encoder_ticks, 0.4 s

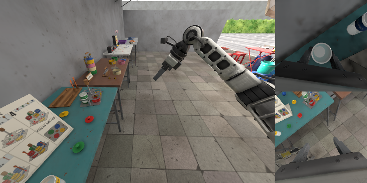R joints 72 48 -44 92 -94 92 -13, 531 -227 344, 31 41 -86, 77 -64 -2, 80. L joints -1 51 52 51 -134 71 -36, 279 765 67, 42 21 -88, 46 -89 0, 55. Torso joints 472. Base. Camera 125 -20 560, 78 -18 -60, -23 -97 0
2866,2599,1547,3092,979,3098,1903,80,2041,2626,2635,2627,518,2852,1639,55,472,0,0,2048

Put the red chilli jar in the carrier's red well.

2866,2600,1548,3092,979,3098,1902,80,2025,2643,2646,2657,534,2891,1643,51,472,0,0,2048
